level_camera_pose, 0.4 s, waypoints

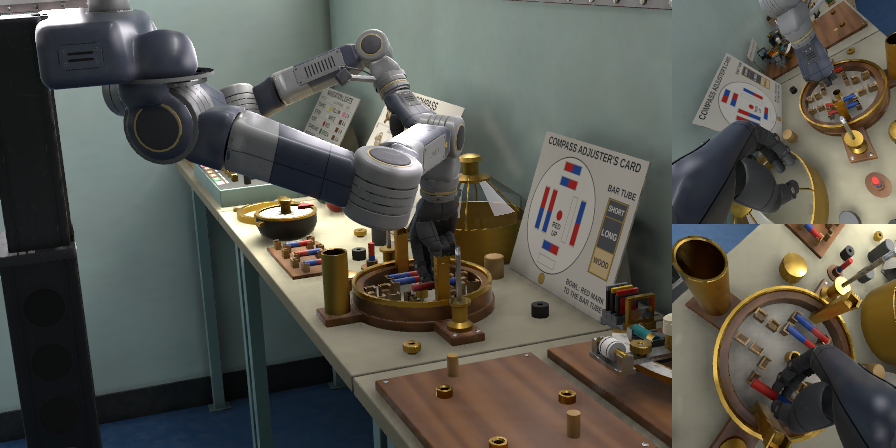R 132 524 1540, 14 88 -46, -25 48 84, 6, tips 15 37 124, 24 58 125, 7 58 125, -10 43 55, -22 42 51. L 119 395 1851, 0 100 0, -60 0 80, 16, tips 15 -31 125, 24 -62 125, 6 -62 125, -10 -40 66, -22 -39 59. Base. Camera 588, -2 26 96, 100 6 0
R533631635514588454475548584006t500500500i500500500m500500500r500500500l500500500 L530599713500600500440500580016t500500500i500500500m500500500r500500500l500500500 B500500500

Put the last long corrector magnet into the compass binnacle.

R533633636511587453473549583000t502518493i498491496m499490495l501499501 Lm500501500r500500499
